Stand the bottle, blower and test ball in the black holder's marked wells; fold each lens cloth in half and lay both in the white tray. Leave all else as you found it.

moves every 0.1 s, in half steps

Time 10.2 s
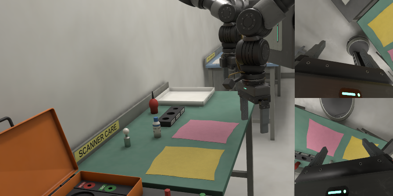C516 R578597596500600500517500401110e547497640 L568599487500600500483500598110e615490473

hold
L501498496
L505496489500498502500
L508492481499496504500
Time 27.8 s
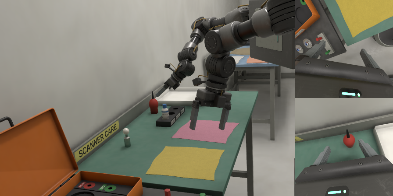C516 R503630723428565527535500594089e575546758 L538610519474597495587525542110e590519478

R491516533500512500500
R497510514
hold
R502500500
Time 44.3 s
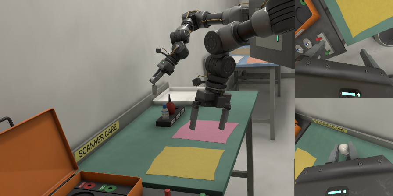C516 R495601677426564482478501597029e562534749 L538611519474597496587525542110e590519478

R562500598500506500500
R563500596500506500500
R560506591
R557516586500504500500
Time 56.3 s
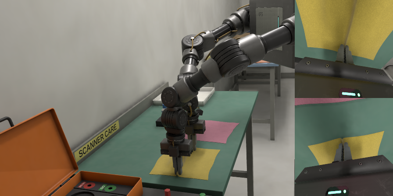C516 R532660588500600500593500464004e545558638 L512660539499600499593501463003e560554524

R495508503500502500497
hold
L500506500500500498497
hold
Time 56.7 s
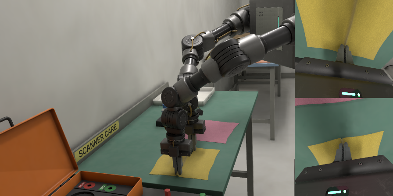C516 R532660588500600500593500464003e545558638 L512660539499600499593501464003e560554524

hold
R495496503 L500494500
R495478503 L500478500
R496450501 L498448500
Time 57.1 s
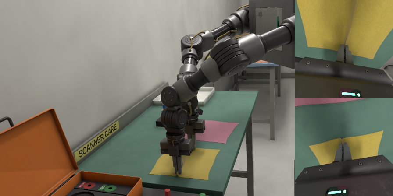C516 R532659588500600500593500464003e544557639 L512659539500600499593500463003e560552524

R500424502 L500422500
R502402500500498500500 L502402500
R501396504500496500500 L503396503500498500500
R492392507502492502500e482418517 L500394508500492502500
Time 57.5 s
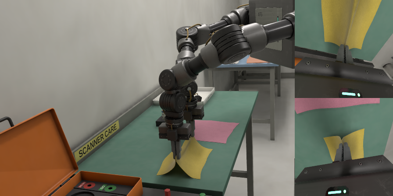C516 R531642588499600500594500465003e540546643 L512641539499600499593501464003e560540517

R484398515502486502500e484414519 L500396516500486502500
R475398521501478506500e484398525 L503398525501478504500
R471400528499472506500e488402534 L504400529501472506500
R466398532500470508500 L505400534500468508500
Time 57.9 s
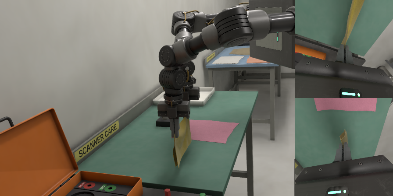C516 R527622592496600499597504477003e537528648 L512622543496600499597504476003e562527513

R466402533500468508500 L504400536498468510500
R462408535500468510500 L504408540498468510500e506434510
R456416540500466510500 L505416542500466508500e504434517
R451434547500466510500 L507434553500466508500e500444529
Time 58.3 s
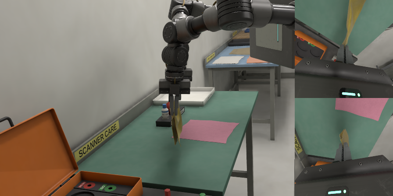C516 R520603599490599498599510499003e536513657 L513603550489599497599510498003e563514514

R443452555500464510500 L507452561500464510500e495452540
R435474564498464510500 L509474570498464510500e489470551
R426486568498464510500 L510486574500462510500e487474561
R425494572499464512500 L511494578500462510500e485480568
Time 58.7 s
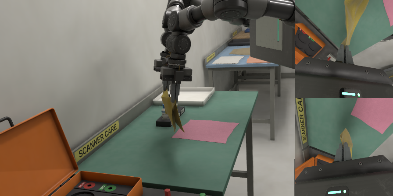C516 R508597610484599494596517523003e535507670 L515596563484598493596517522003e562507523

R423492569499462512500 L511494578500462510500e486480573
R432492565499464512500 L511492572500466510500e490478574
R440494560498468510500 L513494564500470508500e495478571
R453494545498476508500 L510494549501476506500
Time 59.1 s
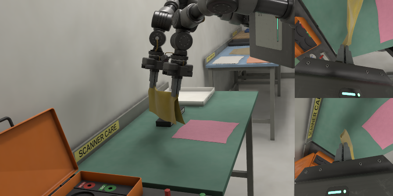C516 R494595623479597488586524545003e535506682 L517595577479597488587524544003e560503537

R467496530499484506500 L505496532501484504500
R485498511 L501498515
hold
R500500498502500500500 L502502498500498500500
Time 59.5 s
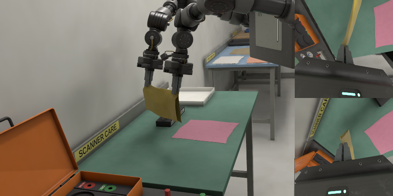C516 R490595627478596486582526551003e535506686 L517595582478597487583525550003e559502542

L502500498
hold
hold
hold
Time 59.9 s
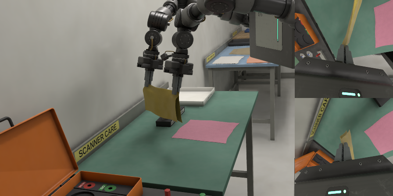C516 R490595627477597487582526551003e535506686 L518595581478597487582525551003e559502542

hold
hold
hold
hold
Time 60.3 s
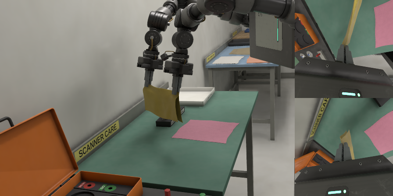C516 R490595627478597487582526551003e535506686 L518595581479597487583525551003e559502542

hold
hold
L500500500
hold
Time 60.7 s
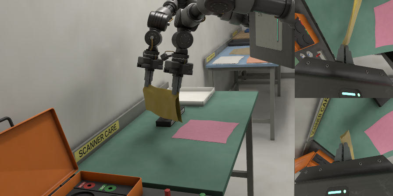C516 R490595627478597487582526551003e535506686 L518595581479597487583525551003e559502542

B499500499
B496500493
B492500484
B487500473
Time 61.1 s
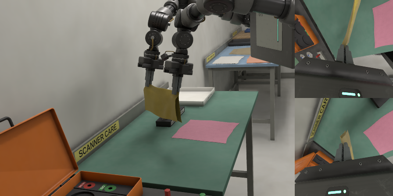C516 R491595630477597488583526549003e538506688 L518595584478597488584525549003e559503544

L505496505 B481501463
R505496505 B476501453
R505496505 L505496505 B472501447
L503498503 B468502440
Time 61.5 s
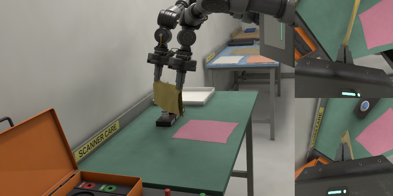C516 R503595652476597490589526538003e557506703 L524595603477597490589525538003e560502558

R502498500 B464502431
L502500500 B461503425
R503498503 L502498502500502502500 B459503421
B458503418
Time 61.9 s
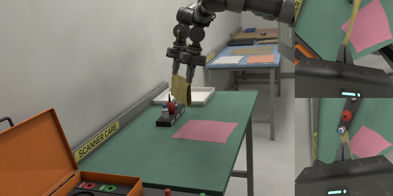C516 R525595680475597495594526522003e592506723 L537595628476597495594525522003e565503580

B457503417
R501498496500502500500 B456503415
R501498496 B455504414
L503498497 B456504415
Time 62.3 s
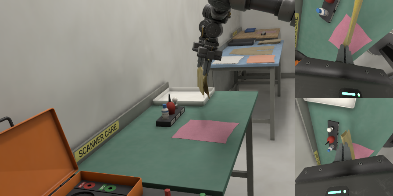C516 R567595714474597502596526495003e637506736 L564595660474597502597526495003e576503604

B458503418
B460503424
R497500497 B463503428
B466503434
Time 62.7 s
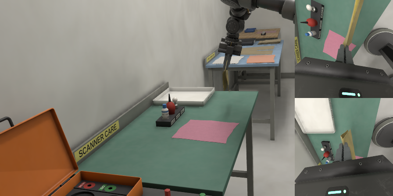C516 R608595732475597507593526473003e681506738 L593595681475597507593526473003e592502623

B469502442
B473502451
R497500497 L497500497 B478501459
B483501466
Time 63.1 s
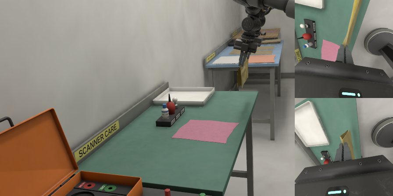C516 R636595739476596511588526460003e710506734 L614594690476597511588526460003e604502633

B488501476
B494501485
R494502501 L496502499 B499501494
B507501498
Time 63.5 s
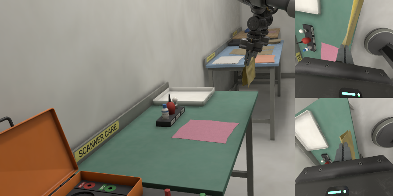C516 R644595740477596512586526456003e718506732 L620595692477597512586526456003e608502636

R496502499 B516501499
L496502501 B525501498
B533500496
R496504507498498500500 B541500495
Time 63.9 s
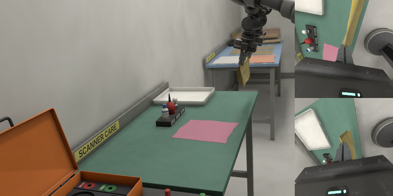C516 R636595745477596512586526457003e710506738 L613594697477597512586526457003e601502641

R499502506 L499502504498498500500 B548500497
B555500499
B560500500
B563500500
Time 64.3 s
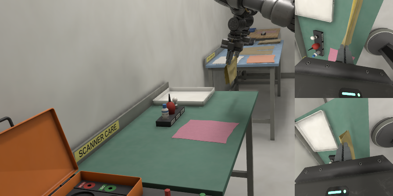C516 R622595761477597511587526458003e695506754 L598595713477597511587525458003e587503657

B567500501
B569500501
B569500501
B568499501
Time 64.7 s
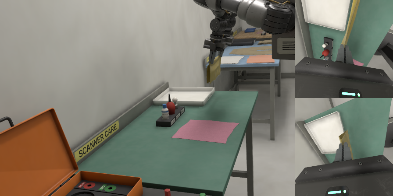C516 R601595781477597511587526459003e675506774 L578595732477597511587525459003e568503676

B567499502
B564500503
B560500504
B554500503
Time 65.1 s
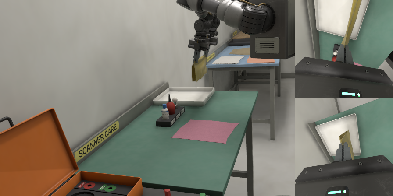C516 R582595800477597511588526459003e656506794 L559595751477597510588525459003e549503694

B548499502
B540499502
B533499503
B525500504
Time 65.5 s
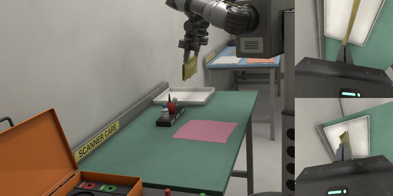C516 R570595812477597511588526460003e644506806 L547595763477597510588525459003e538503707

B516500503
hold
hold
hold
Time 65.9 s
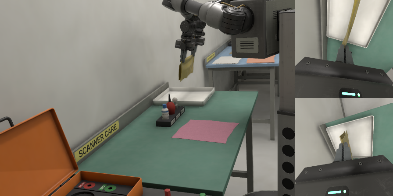C516 R566595814477597511588526460003e641506809 L544595766477597510588525460003e535503709

hold
hold
hold
hold
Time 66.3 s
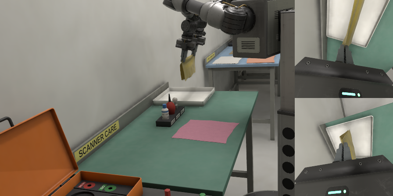C516 R566595814477597511588526460003e641506809 L544595765477597510588525460003e535503709

hold
hold
hold
hold
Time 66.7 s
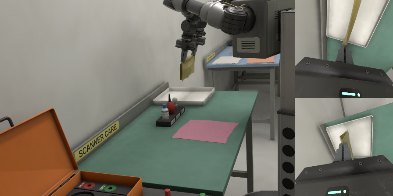C516 R567595814476597511588526460003e641506809 L544595765477597511588525460003e535503709

hold
hold
hold
hold
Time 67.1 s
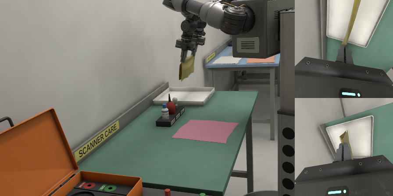C516 R566595814477597511588526460003e641506809 L544595765477597510588525460003e535503709

hold
hold
hold
hold
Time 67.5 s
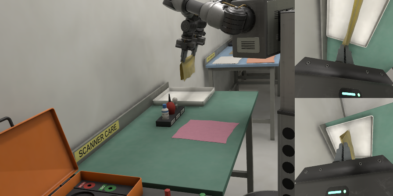C516 R566595814477597511588526460003e641506809 L544595765477597510588525460003e535503709

hold
hold
hold
hold
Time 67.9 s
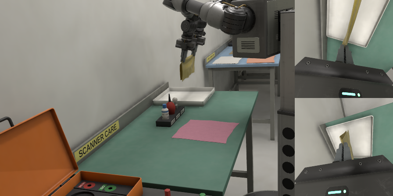C516 R567595814477597511588526460003e641506809 L544595765477597511588525460003e535503709

hold
hold
hold
hold
